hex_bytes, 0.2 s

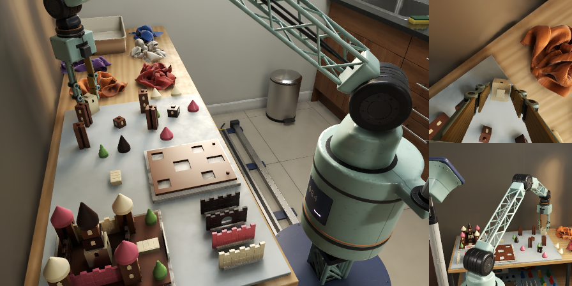R -483 599 1101, 0 100 0, 46 0 89, 58. Base. Camera 1454, 0 60 80, 100 0 0

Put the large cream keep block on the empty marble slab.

8017FF825800800800ABD800800800
